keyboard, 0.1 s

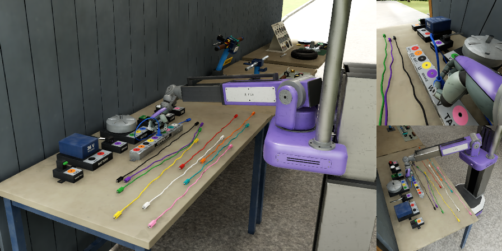R -132 764 1829, 20 82 -54, -97 10 -20, 0, tips 20 36 106, 19 58 103, 7 33 70, -8 29 63, -17 30 56. Base. Camera 805, 0 37 93, 100 -1 0

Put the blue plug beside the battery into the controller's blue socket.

> f3 thumb -1 -14 13 index -3 12 11
